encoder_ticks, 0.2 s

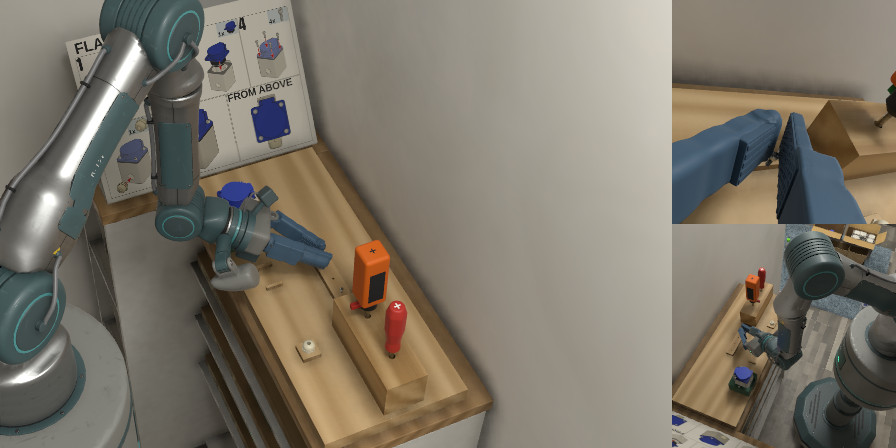R joints -25 52 130 -122 66 -3, 554 29 112, 75 -51 -42, -53 -84 8, 5. Torso joints 331. Base. Camera -154 -936 1503, 41 54 -74, 82 -57 4
1765,2643,3527,664,2803,2017,5,331,0,0,2048

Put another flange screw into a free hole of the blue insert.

1693,2600,3472,975,2763,1928,0,331,0,0,2048
